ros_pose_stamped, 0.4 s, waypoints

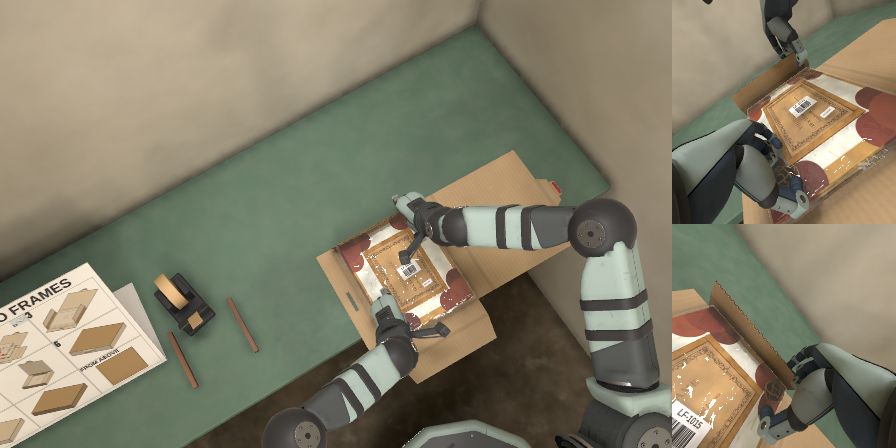R 583 -254 853, -2 1 -100, 99 -17 -2, 38, tips 13 5 96, 12 74 97, 5 37 62, -8 34 56. L 460 -127 805, -7 -30 -95, -99 15 2, 28, tips 12 -10 91, 14 -64 90, 6 -36 62, -8 -34 55. Base. Camera 263 91 2099, 31 -17 -93, -62 -78 -6
right_pose: {position: {x: 0.5831, y: -0.2543, z: 0.8532}, orientation: {x: -0.765, y: -0.644, z: 0.005, w: 0.008}}
right_gripper: {position: 0.0378}
right_thumb: {thumb_x: 0.0126, thumb_y: 0.0049, thumb_z: 0.0958}
right_index: {index_x: 0.0122, index_y: 0.0738, index_z: 0.0967}
right_middle: {middle_x: 0.0054, middle_y: 0.0367, middle_z: 0.0619}
right_ring: {ring_x: -0.0083, ring_y: 0.0335, ring_z: 0.0556}
left_pose: {position: {x: 0.4599, y: -0.1273, z: 0.8049}, orientation: {x: 0.644, y: -0.749, z: 0.092, w: 0.127}}
left_gripper: {position: 0.0277}
left_thumb: {thumb_x: 0.0123, thumb_y: -0.0099, thumb_z: 0.0908}
left_index: {index_x: 0.0136, index_y: -0.0643, index_z: 0.0899}
left_middle: {middle_x: 0.0057, middle_y: -0.0362, middle_z: 0.0620}
left_ring: {ring_x: -0.0084, ring_y: -0.0336, ring_z: 0.0550}
base: {forward: 0.0000, left: 0.0000, turn_left: 0.000}

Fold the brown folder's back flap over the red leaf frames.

right_pose: {position: {x: 0.5831, y: -0.2543, z: 0.8512}, orientation: {x: -0.765, y: -0.644, z: 0.005, w: 0.010}}
right_gripper: {position: 0.0367}
right_thumb: {thumb_x: 0.0127, thumb_y: 0.0052, thumb_z: 0.0953}
right_index: {index_x: 0.0124, index_y: 0.0710, index_z: 0.0966}
right_middle: {middle_x: 0.0054, middle_y: 0.0367, middle_z: 0.0620}
right_ring: {ring_x: -0.0083, ring_y: 0.0336, ring_z: 0.0549}
left_pose: {position: {x: 0.4584, y: -0.1252, z: 0.7968}, orientation: {x: 0.644, y: -0.749, z: 0.085, w: 0.132}}
left_gripper: {position: 0.0294}
left_thumb: {thumb_x: 0.0114, thumb_y: -0.0121, thumb_z: 0.0899}
left_index: {index_x: 0.0115, index_y: -0.0728, index_z: 0.0939}
left_middle: {middle_x: 0.0057, middle_y: -0.0369, middle_z: 0.0615}
left_ring: {ring_x: -0.0084, ring_y: -0.0339, ring_z: 0.0545}
base: {forward: 0.0000, left: 0.0000, turn_left: 0.001}
